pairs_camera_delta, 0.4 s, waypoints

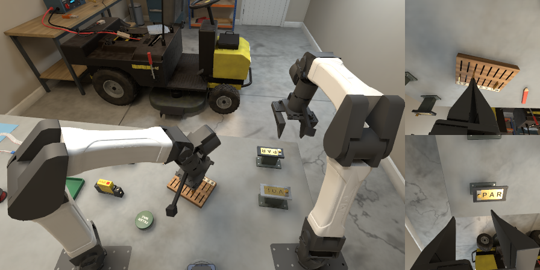R 305 1 693, -3 65 76, -100 1 -5, 75. L -29 172 649, 20 46 87, -84 -37 39, 1. Camera 646, 0 -69 -72

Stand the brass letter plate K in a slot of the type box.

R: position x=+0 y=+0 z=+0 | L: position x=-1 y=+7 z=+6 rotation rx=-1.0 ry=-1.1 rz=+1.0 grip=-1
